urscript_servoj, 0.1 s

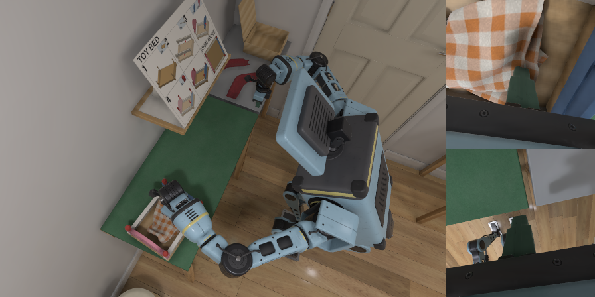R joints 131 55 -81 112 98 -101 57, 489 -274 870, 0 -1 -100, 0 -100 1, 0. L joints 133 49 -93 77 94 -93 19, 613 368 827, 0 0 -100, -15 -99 0, 0. Torso joints 256. Base. Camera 363 648 1965, 15 -48 -86, -92 -39 6
servoj([2.2946, 0.9673, -1.4205, 1.9496, 1.7021, -1.7658, 0.9955]) # right
rq_move(255) # right
servoj([2.3170, 0.8602, -1.6223, 1.3444, 1.6352, -1.6222, 0.3342]) # left
rq_move(255) # left
set_torso([0.256])
set_base([0.000, 0.000, 0.0000])

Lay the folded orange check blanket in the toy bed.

servoj([2.3164, 0.8946, -1.6173, 1.4055, 1.6359, -1.6265, 0.3618]) # left
set_base([0.000, 0.000, 0.0001])
